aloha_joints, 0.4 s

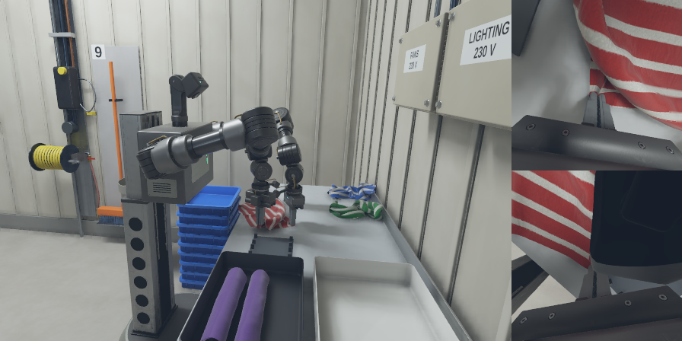R joints 112 10 -114 125 -61 7 135, 398 -85 49, 0 1 -100, 92 -39 0, 3. L joints 107 -2 -121 89 -59 17 26, 517 17 14, 0 0 -100, -40 92 0, 2. Torso joints 624. Base. Camera 580 -1249 558, -17 95 -25, 98 17 1
[1.864, -0.040, -2.109, 1.558, -1.022, 0.301, 0.445, 0.02, 1.955, 0.170, -1.985, 2.175, -1.072, 0.125, 2.363, 0.02, 0.624, 0.000, 0.000, 0.000]

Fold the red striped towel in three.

[1.942, 0.012, -2.046, 1.612, -1.083, 0.352, 0.550, 0.00, 2.039, 0.183, -1.945, 2.175, -1.076, 0.225, 2.328, 0.04, 0.625, 0.000, 0.000, 0.000]
